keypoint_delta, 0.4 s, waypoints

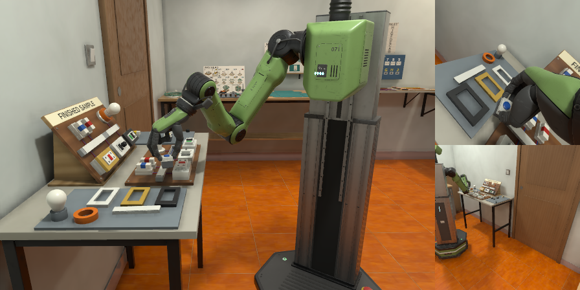R -149 286 869, -3 100 0, -95 -3 -30, 26, tips 15 28 124, 24 69 125, 6 69 125, -11 43 56. Base. Camera 1200, 0 28 96, 100 1 0

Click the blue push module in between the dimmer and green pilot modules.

R500500502485500495513501504t503525491i499485496m499486495r500500500 B470501449
